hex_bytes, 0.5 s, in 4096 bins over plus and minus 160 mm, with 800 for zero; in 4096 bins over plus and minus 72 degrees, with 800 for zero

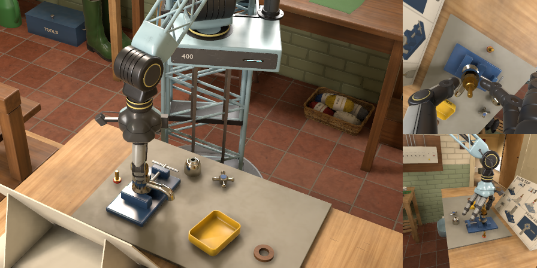R -108 1013 1138, 0 100 -1, 2 1 100, 45, tips 0 -36 176, 30 125 157, 0 33 178, -30 125 157. Base. Camera 1144, 2 63 78, 100 -4 0

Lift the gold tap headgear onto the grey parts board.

8087FB7FD7F6804A97B3E800800800800800800800800800800800800800800800
